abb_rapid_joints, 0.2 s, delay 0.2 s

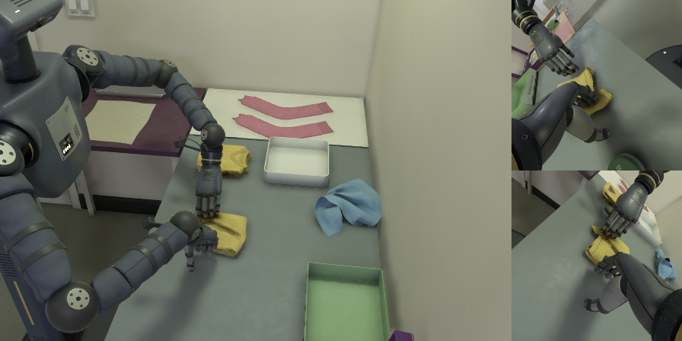R joints 50 37 -76 104 70 -56 -24, 429 -49 36, -1 -7 -100, 10 99 -7, 60, tips 15 9 125, 21 84 125, 4 84 125, -13 85 122, -27 87 109. L joints 49 55 -76 107 87 -53 -49, 413 168 29, 0 7 -100, 1 100 7, 60, tips 15 -9 125, 21 -84 125, 4 -84 126, -13 -85 122, -28 -86 109. Torso joints 738. Base. Camera 688 -962 1042, -8 79 -60, 99 11 1
T_ROB_R: MoveAbsJ [50.2,37.5,-76.0,104.3,70.4,-55.9,-24.4], vmax, fine, tool0;
T_ROB_R: g_MoveTo 60.2;
T_ROB_R: Set_thumb [14.8,9.1,124.5];
T_ROB_R: Set_index [21.1,84.3,125.1];
T_ROB_R: Set_middle [3.9,84.3,125.5];
T_ROB_R: Set_ring [-12.6,84.8,121.5];
T_ROB_R: Set_little [-27.4,87.1,109.1];
T_ROB_L: MoveAbsJ [48.9,55.0,-75.8,106.7,86.9,-53.4,-49.3], vmax, fine, tool0;
T_ROB_L: g_MoveTo 60.4;
T_ROB_L: Set_thumb [15.4,-8.9,124.8];
T_ROB_L: Set_index [21.1,-84.2,125.2];
T_ROB_L: Set_middle [3.7,-84.4,125.6];
T_ROB_L: Set_ring [-12.8,-84.8,121.8];
T_ROB_L: Set_little [-27.8,-86.5,109.1];
Set_torso [738.0];
Set_base [0.0,0.0,0.0];

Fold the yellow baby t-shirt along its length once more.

T_ROB_R: MoveAbsJ [51.5,38.1,-75.2,106.0,71.4,-57.5,-23.4], vmax, fine, tool0;
T_ROB_R: g_MoveTo 60.3;
T_ROB_R: Set_index [21.0,84.5,125.1];
T_ROB_R: Set_middle [4.0,84.2,125.5];
T_ROB_R: Set_ring [-12.6,85.0,121.6];
T_ROB_R: Set_little [-27.0,86.7,109.0];
T_ROB_L: g_MoveTo 60.3;
T_ROB_L: Set_thumb [15.4,-9.0,124.8];
T_ROB_L: Set_index [21.0,-84.3,125.2];
T_ROB_L: Set_little [-27.0,-86.2,109.1];
Set_base [0.2,0.0,0.0];
